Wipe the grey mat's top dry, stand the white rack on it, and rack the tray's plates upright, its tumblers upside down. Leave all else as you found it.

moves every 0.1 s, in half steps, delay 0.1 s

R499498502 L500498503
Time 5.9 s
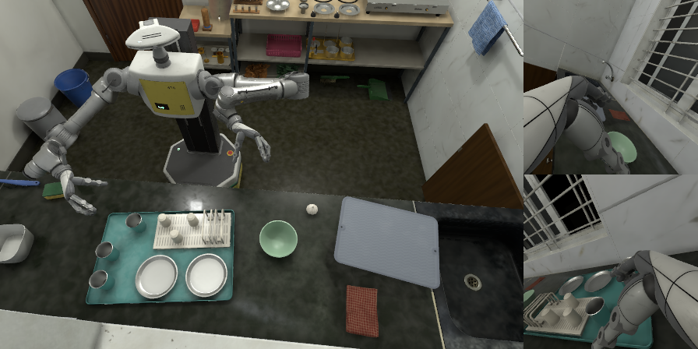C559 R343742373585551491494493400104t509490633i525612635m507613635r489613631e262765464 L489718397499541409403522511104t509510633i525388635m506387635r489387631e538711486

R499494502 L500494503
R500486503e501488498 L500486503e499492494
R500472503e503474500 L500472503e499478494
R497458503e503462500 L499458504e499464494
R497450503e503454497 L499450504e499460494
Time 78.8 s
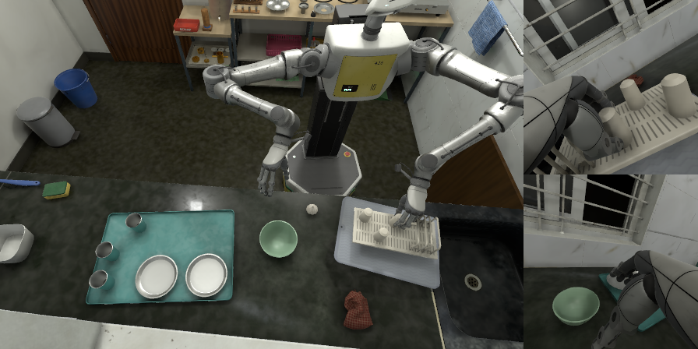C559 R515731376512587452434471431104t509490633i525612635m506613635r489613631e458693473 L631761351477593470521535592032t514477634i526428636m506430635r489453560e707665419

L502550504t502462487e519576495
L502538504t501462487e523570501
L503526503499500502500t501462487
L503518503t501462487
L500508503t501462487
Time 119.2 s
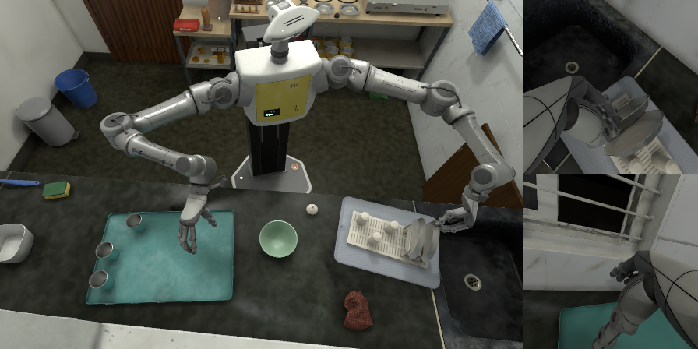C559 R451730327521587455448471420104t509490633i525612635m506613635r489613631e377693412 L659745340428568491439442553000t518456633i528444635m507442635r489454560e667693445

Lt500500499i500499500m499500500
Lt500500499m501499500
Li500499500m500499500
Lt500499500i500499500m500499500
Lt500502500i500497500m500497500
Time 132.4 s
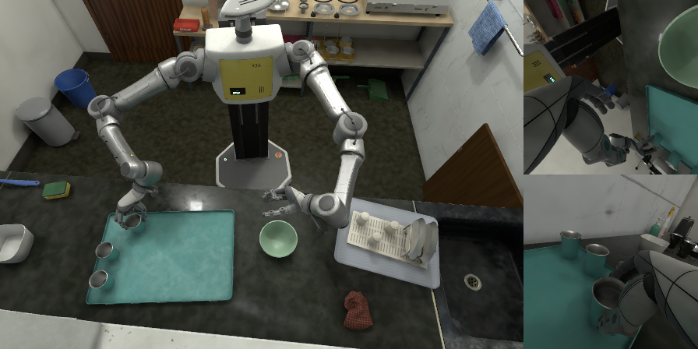C559 R370770357500591459411482459050t513517634i526585635m507583635r489543569e341715458 L504726352405527486501456410073t511493634i526404636m507404635r489457571e580701416

Rt503538489r500500497
R502484504t503539489i498479496r500500497 L503508505499500504500
R502462504t503539489m500481495r500501497 L508524506498498509500
R502436501t503540488r500501497e497476495 L512544510496496515500
R503410500t503540488r500501497e495466493 L516558513494494521500
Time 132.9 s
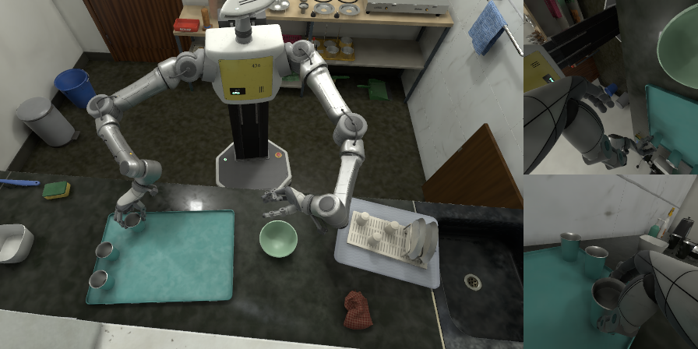C559 R370767357500591459411482459050t513517634i526583635m506582635r489544564e341713458 L504728352404525485502456410077t511496634i526402636m507402635r489457571e581704417

R514400501498500496500t503540488r500501498e496464492 L516560513495494522500
R534404502496498489500t503540488r500501499e500472490 L514548511495494519500
R557430503494496479500t503539488r500502499e506490487 L508530509496496512500
R583460503491492470500t503539488 L503514505
R596482503488492464500t503539488
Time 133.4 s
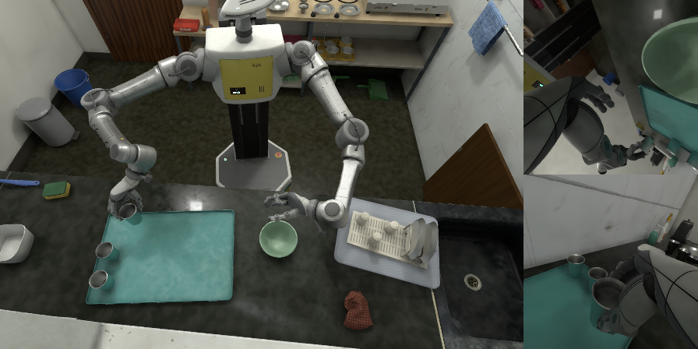C559 R377746357508590457410488458050t513517634i526583635m507582635r489546561e340705457 L507741354402509480514453413077t511496634i526402636m507402635r489457571e587716423

R600490501488492464500t503539488
R601492502489490463500t503539488 L502498504
R603490504488490461500t503539488
R601492502486492463500t503539488
R601492502486492463500t503539488e528558479
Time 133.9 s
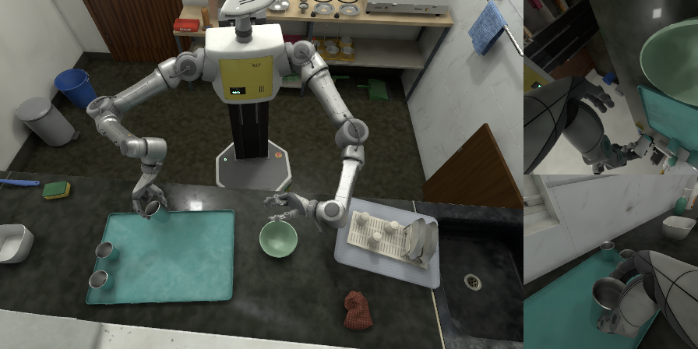C559 R404742357539578450413512452050t513517634i526583635m507582635r489547560e343714453 L507741354402509480514453413077t511496634i526402636m507402635r489457571e587717423

R602492501488490464500t503539488e535566477
R604492502489490463500t503539488e536566478
R601492502488490461500t503539489
R603494504486490463500t503539489
R601494502488492464500t503539488
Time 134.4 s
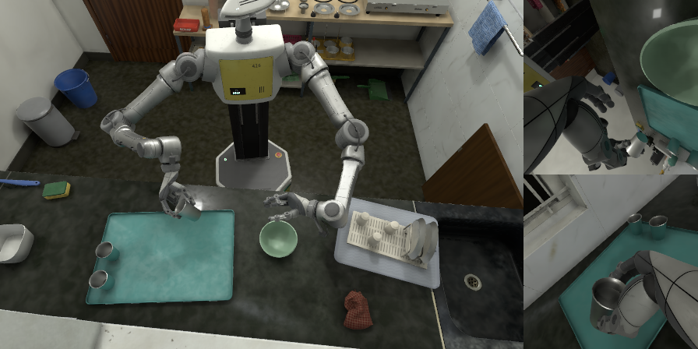C559 R431740357565555447425534443050t513517634i526583635m507582635r489547560e351729448 L507741354402509480514453413077t511496634i526402636m507402635r489457571e587717423

R602494501488492464500t503539489i498480496
R602494501486492463500t502539489
R604494502488492461500t502538489
R601494502488492464500t502538490i498481497m500482495e572574494
R600496501488492464500t502538490
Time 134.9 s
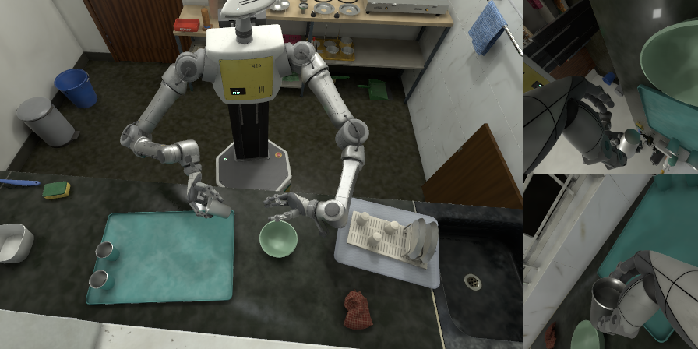C559 R459737357582525448443549434050t513517634i526583635m507582635r489547560e365746444 L507741354402509480514453413077t511496634i526402636m507402635r489457571e587717423

R588496502490492468500t502538490
R568498502492494475500t502538490
R543498501494496485500t502537490m499483495
Rt502537490i498482496
Rt502537490
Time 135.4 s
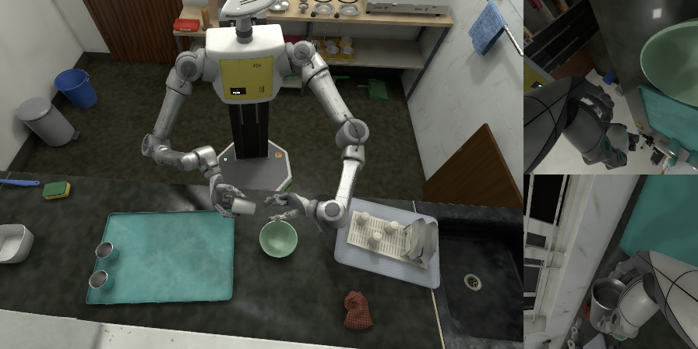C559 R479736357588500452460556427050t513516634i526583635m507582635r489547560e381759444 L507741354402508480514453413077t511496634i526402636m507402635r489457571e587717423

Rt502537490
R500498503t502538490
Rt502538490
Rt502538490
R499500502t502538490 L497496503
Rt502538490
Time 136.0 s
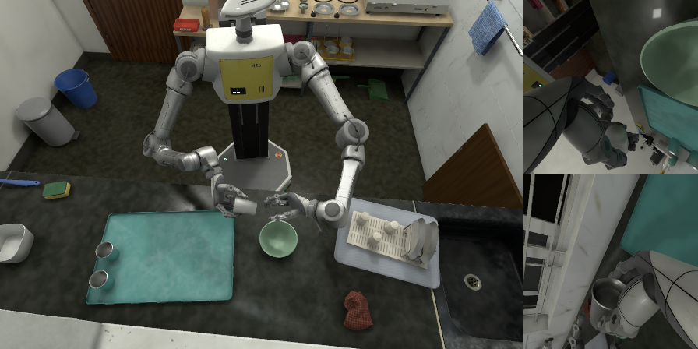C559 R479736358588500453461556427050t513516634i526583635m507582635r489547560e381759444 L507741354402508480514453413077t511496634i526402636m507402635r489457571e587717423

Rt502538490
Rt502538490
Rt502538490
Rt502538490 L497498503m500502500
Rt502538490 L481494505500502500500t501496500i500503500m500505500
Rt502538490 L458490507500504500500t501493500i500507500m500508500
Rt502538490 L438488509t502490500i500510500m500510500
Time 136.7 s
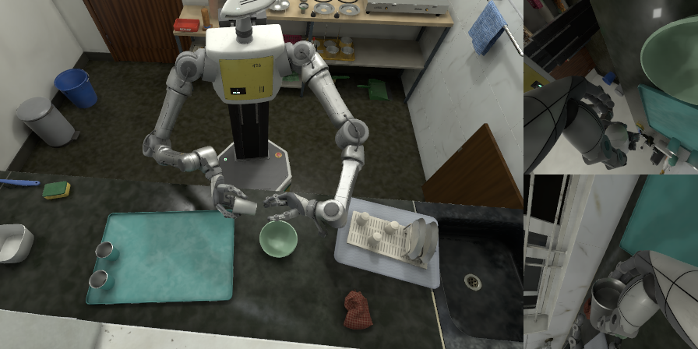C559 R479736358588500453461556427050t513516634i526583635m507582635r489547560e381759444 L505741354402508480514453413075t511495634i526403636m506404635r489457571e586717422

Rt502538490 L431486511t502490500i500510500m500511500
Rt502538490 L439486512t502490500i500510500m500511500
Rt502538490 L453486511t502491500i500510500m500505500
Rt502538490 L474492507t501492500i500506500m501500500
Rt502538490 Lt500501500i500502500m500502500
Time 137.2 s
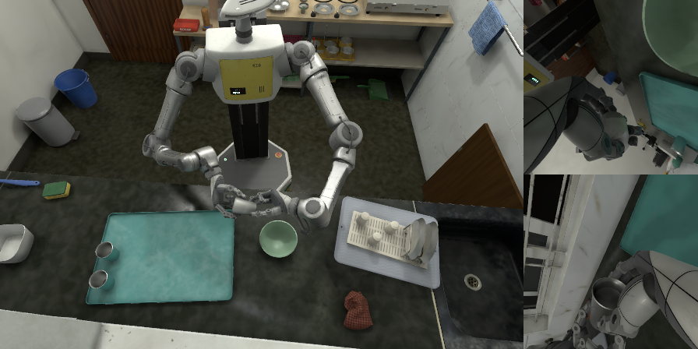C559 R479736357588499453461556427050t513517634i526583635m507582635r489547560e381759444 L490738356402509482512453413048t513482634i526419636m507417636r489457571e580717420

Rt502538490 Lt501487498i499507499m500510498r500499499
Rt502538490m500482495 Lt502473493i498515496m499517495r500500497
Rt502538490 Lt504462488i498519495m499521493r500500497
Rt501538490 Lt504463488r500500497
Rt501538490 Lt504462488i498520495m499522493r500500497
